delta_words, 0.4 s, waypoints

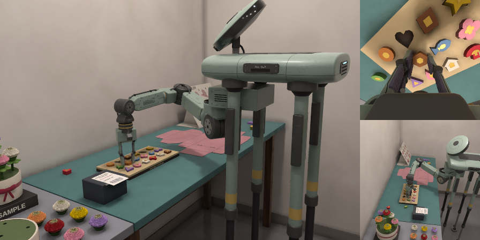R -248 489 1400, 0 100 0, 94 0 35, 34. Base. Camera 1331, 0 22 98, 100 2 0

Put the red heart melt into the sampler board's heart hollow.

R down 1 tipaway 0 open 15 B500500500
